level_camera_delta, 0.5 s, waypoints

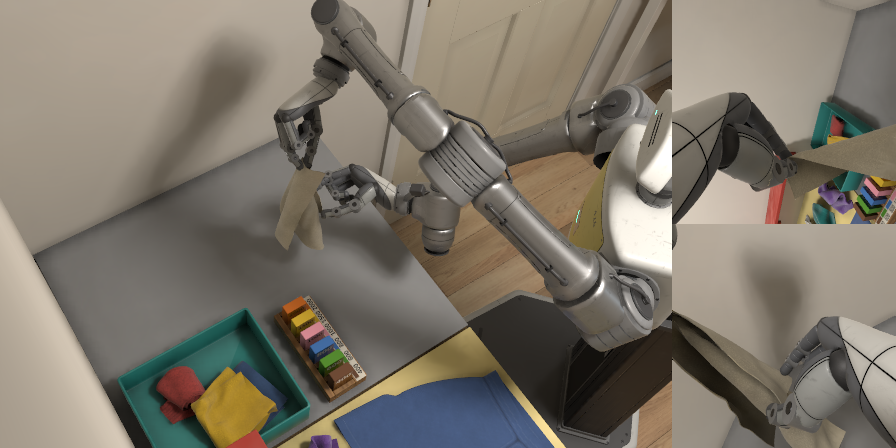R 47 1306 855, -89 21 -40, -41 0 91, 24, tips 14 23 134, 17 79 136, 7 47 80, -11 43 71. L 9 1144 830, 16 71 -68, 94 10 33, 0, tips 18 -45 133, 18 -59 134, 7 -49 67, -11 -46 60. Base. Camera 1504, 5 85 52, 100 -6 0

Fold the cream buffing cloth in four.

R486504493500501500497t501503500i499496500m499500500r500500500 L500500500t501486495i502514494r500501500 B500500500
